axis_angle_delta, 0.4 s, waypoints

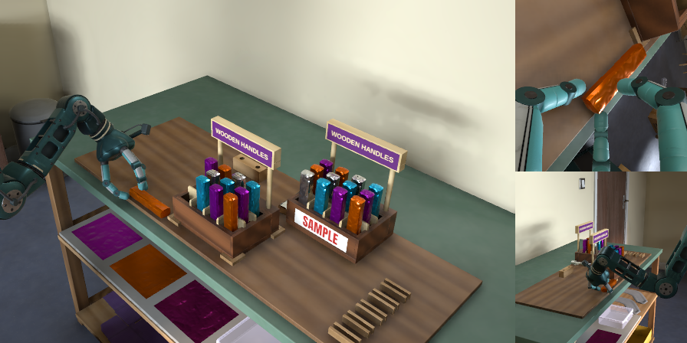R 461 173 37, 35 -60 -72, -58 -74 34, 45, tips 0 -30 152, 27 15 152, -27 16 152. Base. Camera 436 -1001 834, 23 80 -55, 96 -26 2

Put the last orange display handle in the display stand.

position: 0.0 -0.1 -0.3; rotation: -0.56 0.83 -0.03 0.3; gripper: 3.3; thumb: 0.0 0.6 0.0; index: -0.6 -0.3 0.0; middle: 0.5 -0.3 0.0
base: 0.0 0.0 0.0
